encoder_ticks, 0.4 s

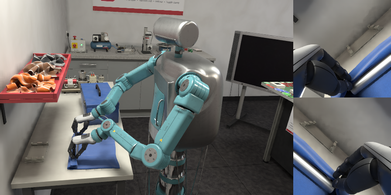R joints 51 34 -82 103 -5 -68 85, 528 -128 43, 33 -1 -94, 94 -1 33, 0, tips 14 37 125, 22 51 126, 4 51 126. L joints 33 20 -57 98 -14 -67 64, 530 77 43, 34 0 -94, -94 1 -34, 0, tips 15 -36 125, 21 -50 126, 5 -50 126. Torso joints 387. Base. Camera 441 1133 768, -21 -91 -37, -98 20 6
2631,2438,1119,3215,1991,1274,3015,0,14,37,125,22,51,126,4,51,126,2425,2272,1394,3164,1886,1280,2774,0,15,-36,125,21,-50,126,5,-50,126,387,0,0,2048

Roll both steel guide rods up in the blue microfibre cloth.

2626,2439,1119,3216,1982,1276,3021,0,17,55,118,20,38,120,4,45,123,2422,2272,1393,3163,1880,1284,2777,0,16,-56,118,20,-38,121,5,-44,123,387,0,0,2048
